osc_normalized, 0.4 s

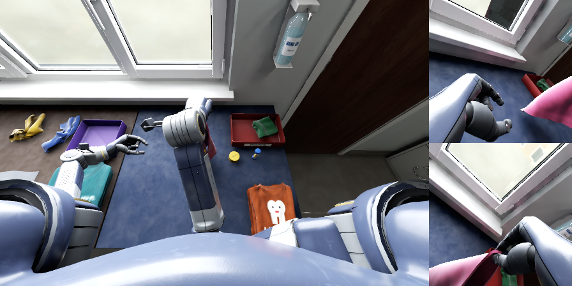R 437 57 352, 25 -9 -96, 97 1 25, 0, tips 14 40 124, 16 53 126, 6 45 63, -10 43 56, -22 42 51. L 419 320 171, -9 -91 -42, -100 10 0, 15, tips 15 -26 125, 15 -68 125, 6 -43 74, -9 -40 66, -21 -39 60. Base. Head 0 60. Camera 99 3 777, 50 0 -87, 0 -100 0

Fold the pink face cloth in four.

[0.000, 0.000, 0.000, 0.000, 0.000, 0.000, 0.99, 0.000, 0.000, 0.000, 0.000, 0.000, 0.000, 0.000, 0.000, 0.000, 0.000, 0.000, 0.000, 0.000, 0.000, 0.000, 0.000, 0.000, 0.000, 0.000, 0.000, 0.000, 0.67, 0.000, 0.000, 0.000, 0.000, 0.000, 0.000, 0.000, 0.000, 0.000, 0.000, 0.000, 0.000, 0.000, 0.000, 0.000, 0.000, 0.000, 0.000, 0.000, 0.000]
